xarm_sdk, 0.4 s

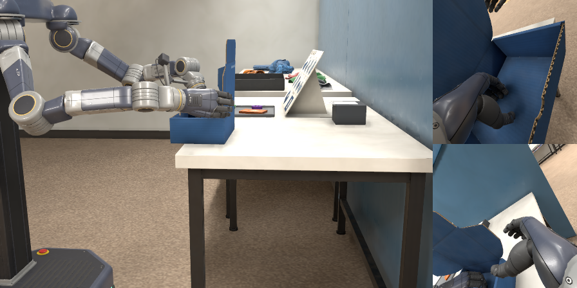R 688 -189 928, 20 96 -21, 98 -20 0, 76, tips 15 1 124, 21 92 125, 4 92 125, -12 93 122, -28 94 107. L 631 32 797, 0 0 -100, -74 67 0, 38, tips 15 -20 125, 21 -73 125, 4 -73 125, -13 -74 122, -27 -76 109. Base. Camera 853 -1531 1090, -12 97 -21, 99 12 -1
right.set_servo_cartesian([687.6, -189.0, 928.0, 178.8, -78.1, 79.6])
right.set_gripper_position(673)
right.move_thumb(15.0, 1.2, 124.3)
right.move_index(21.2, 91.9, 125.3)
right.move_middle(4.1, 92.4, 125.4)
right.move_ring(-12.1, 92.8, 121.6)
right.move_little(-27.7, 94.4, 107.3)
left.set_servo_cartesian([630.8, 32.2, 797.4, 179.7, 0.0, -132.3])
left.set_gripper_position(339)
left.move_thumb(15.0, -19.7, 124.6)
left.move_index(20.8, -73.5, 125.0)
left.move_middle(4.1, -72.6, 125.0)
left.move_ring(-12.8, -73.7, 121.5)
left.move_little(-27.1, -76.3, 109.5)
base.move(0.0, 0.0, 0.0)

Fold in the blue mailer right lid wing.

right.set_servo_cartesian([659.4, -157.5, 923.8, 181.1, -77.7, 76.9])
right.set_gripper_position(674)
right.move_thumb(14.5, 0.9, 124.2)
right.move_middle(4.1, 92.5, 125.5)
right.move_ring(-12.2, 92.7, 121.6)
right.move_little(-27.8, 94.4, 107.4)
left.set_servo_cartesian([629.6, 34.1, 783.7, 179.7, -0.1, -132.1])
left.set_gripper_position(331)
left.move_thumb(15.0, -22.8, 124.1)
left.move_index(21.8, -77.6, 126.0)
left.move_middle(4.1, -73.4, 124.9)
left.move_ring(-12.8, -73.6, 121.5)
left.move_little(-27.2, -76.7, 109.5)
base.move(0.0, -0.1, 0.0)
